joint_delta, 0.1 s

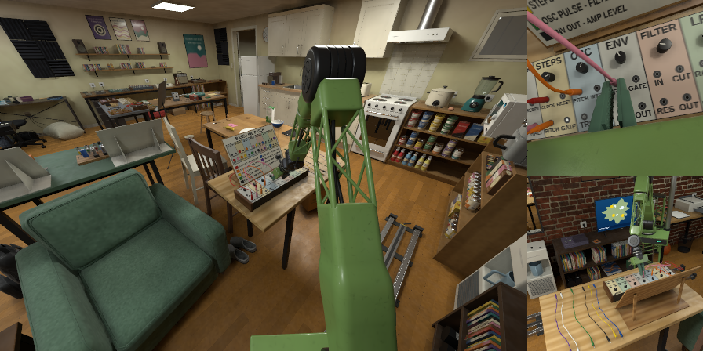R joints -1 38 113 90 21 -124, 893 103 869, 44 37 -82, 64 -76 1, 9. Torso joints 554. Base. Head -2 35. Camera 27 192 1493, 82 -3 -57, -3 -100 0

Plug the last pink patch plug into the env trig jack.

R500506500507499492491 B500500500 E499500
